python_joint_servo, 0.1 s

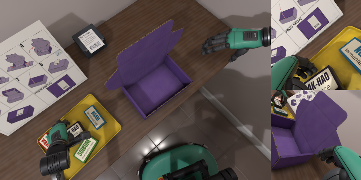R joints 35 23 1 92 66 -87 -48, 559 -206 922, 14 23 -96, 49 83 26, 96, tips 15 -13 123, 21 106 124, 4 107 126, -12 107 122, -28 102 104. L joints 5 46 2 100 31 -64 26, 499 437 784, -1 0 -100, -95 -30 1, 75, tips 15 -1 125, 21 -91 126, 4 -91 126, -13 -90 121, -27 -86 110. Torso joints 247. Base. Camera 375 174 1449, 30 -7 -95, -34 -94 -3
right.servo_j([0.606, 0.401, 0.009, 1.614, 1.151, -1.523, -0.836])
right.gripper.move(0.096)
right.move_thumb(0.015, -0.013, 0.123)
right.move_index(0.021, 0.106, 0.124)
right.move_middle(0.004, 0.107, 0.126)
right.move_ring(-0.012, 0.107, 0.122)
right.move_little(-0.028, 0.102, 0.104)
left.servo_j([0.091, 0.800, 0.040, 1.746, 0.544, -1.111, 0.455])
left.gripper.move(0.075)
left.move_thumb(0.015, -0.001, 0.125)
left.move_index(0.021, -0.091, 0.126)
left.move_middle(0.004, -0.091, 0.126)
left.move_ring(-0.013, -0.090, 0.121)
left.move_little(-0.027, -0.086, 0.110)
torso.move(0.247)
base.move(0.000, 0.000, 0.000)

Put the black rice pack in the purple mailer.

right.servo_j([0.606, 0.401, 0.009, 1.613, 1.151, -1.523, -0.837])
right.move_thumb(0.015, -0.012, 0.123)
right.move_index(0.021, 0.107, 0.124)
right.move_middle(0.004, 0.107, 0.125)
right.move_little(-0.028, 0.104, 0.102)
left.servo_j([0.084, 0.794, 0.037, 1.736, 0.535, -1.094, 0.454])
left.gripper.move(0.069)
left.move_thumb(0.015, -0.004, 0.125)
left.move_index(0.021, -0.087, 0.126)
left.move_middle(0.004, -0.087, 0.126)
left.move_ring(-0.013, -0.086, 0.121)
left.move_little(-0.028, -0.086, 0.109)
